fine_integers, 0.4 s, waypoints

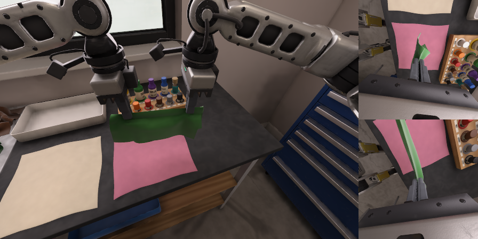R 411 -80 185, 1 8 -100, 100 0 1, 2. L 409 81 188, -1 -3 -100, 100 0 -1, 2. Base. Head -8 45. Camera 121 -11 437, 70 -10 -71, -14 -99 0
41054,-8015,18519,-21815,-21802,-980,225,40910,8064,18769,22097,22063,-439,222,0,0,0,-1385,7856

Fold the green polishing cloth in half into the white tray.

41018,-8016,18441,-21829,-21817,-942,307,40915,8151,18773,22104,22082,-396,308,-382,-9,1453,-1382,7855
